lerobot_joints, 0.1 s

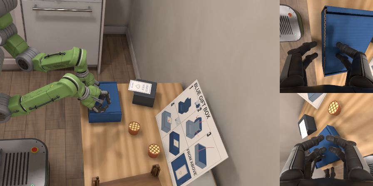R joints 1 -42 75 89 164 99 -76, 525 -145 139, 63 24 -74, -46 -65 -60, 3, tips 19 -13 144, 18 7 142, -18 14 142, -18 -7 142. L joints -34 -5 47 83 55 -151 -87, 463 -24 69, 22 0 -98, 98 0 22, 50, tips 18 34 146, 18 -33 147, -18 -32 147, -18 36 146. Torso joints 713. Base. Camera 360 -1131 1264, 22 67 -71, 98 -16 14
{"right_j1.pos": 1.5, "right_j2.pos": -42.1, "right_j3.pos": 75.1, "right_j4.pos": 89.4, "right_j5.pos": 164.5, "right_j6.pos": 99.4, "right_j7.pos": -75.7, "right_grip.pos": 3, "right_thumb_x.pos": 18.9, "right_thumb_y.pos": -12.6, "right_thumb_z.pos": 143.5, "right_index_x.pos": 18.4, "right_index_y.pos": 6.6, "right_index_z.pos": 141.5, "right_middle_x.pos": -18.4, "right_middle_y.pos": 13.7, "right_middle_z.pos": 142.5, "right_ring_x.pos": -18.4, "right_ring_y.pos": -7.3, "right_ring_z.pos": 141.6, "left_j1.pos": -34.0, "left_j2.pos": -5.3, "left_j3.pos": 47.2, "left_j4.pos": 83.0, "left_j5.pos": 55.3, "left_j6.pos": -151.1, "left_j7.pos": -87.0, "left_grip.pos": 40, "left_thumb_x.pos": 17.9, "left_thumb_y.pos": 33.6, "left_thumb_z.pos": 146.4, "left_index_x.pos": 18.4, "left_index_y.pos": -32.7, "left_index_z.pos": 146.8, "left_middle_x.pos": -18.4, "left_middle_y.pos": -32.4, "left_middle_z.pos": 146.7, "left_ring_x.pos": -18.4, "left_ring_y.pos": 36.2, "left_ring_z.pos": 146.3, "t1.pos": 712.5, "forward.pos": 0.0, "left.pos": 0.0, "turn_left.pos": 0.0}

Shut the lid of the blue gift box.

{"right_j1.pos": 2.9, "right_j2.pos": -41.0, "right_j3.pos": 72.0, "right_j4.pos": 94.0, "right_j5.pos": 165.1, "right_j6.pos": 97.6, "right_j7.pos": -71.7, "right_grip.pos": 17, "right_thumb_x.pos": 18.8, "right_thumb_y.pos": -19.4, "right_thumb_z.pos": 146.6, "right_index_x.pos": 18.4, "right_index_y.pos": 18.6, "right_index_z.pos": 146.1, "right_middle_x.pos": -18.4, "right_middle_y.pos": 18.8, "right_middle_z.pos": 146.4, "right_ring_x.pos": -18.4, "right_ring_y.pos": -19.2, "right_ring_z.pos": 146.1, "left_j1.pos": -34.0, "left_j2.pos": -5.7, "left_j3.pos": 48.3, "left_j4.pos": 81.9, "left_j5.pos": 55.7, "left_j6.pos": -151.5, "left_j7.pos": -86.7, "left_grip.pos": 40, "left_thumb_x.pos": 18.4, "left_thumb_y.pos": 33.4, "left_thumb_z.pos": 146.4, "left_index_x.pos": 18.4, "left_index_y.pos": -32.7, "left_index_z.pos": 146.8, "left_middle_x.pos": -18.4, "left_middle_y.pos": -32.8, "left_middle_z.pos": 146.7, "left_ring_x.pos": -18.4, "left_ring_y.pos": 30.3, "left_ring_z.pos": 146.5, "t1.pos": 716.7, "forward.pos": 0.0, "left.pos": 0.1, "turn_left.pos": 0.0}
